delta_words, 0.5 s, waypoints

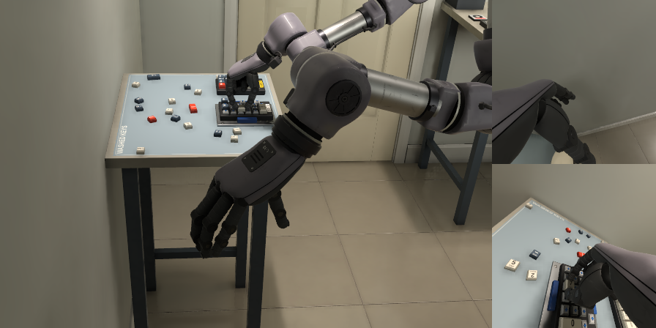R 12 654 1397, 0 100 0, -97 0 26, 5, tips 15 32 124, 22 60 126, 5 45 63, -12 43 56, -28 40 51. L 12 486 650, 0 100 0, 94 0 35, 96, tips 15 12 123, 26 -105 124, 5 -106 125, -16 -106 122, -40 -102 103. Base. Camera 700, 2 51 86, 100 -4 0

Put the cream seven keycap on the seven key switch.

R right 0 tipaway 0 open 9t501493500i501509500m500499503r500498503l500498502 L right 0 B500500500
